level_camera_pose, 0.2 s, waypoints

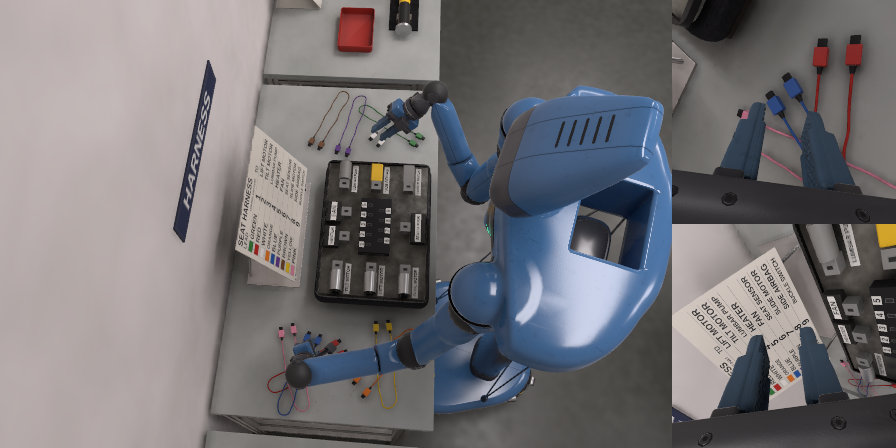R 63 1635 1028, -72 68 -13, 68 65 -34, 28. L -153 1861 406, 9 86 51, 33 45 -83, 33. Base. Camera 1986, -4 91 40, 100 4 0
R516909507428568487568565466028 L462965351509586551533545417033 B500500500

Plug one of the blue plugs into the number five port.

L460969352514579560562540433033
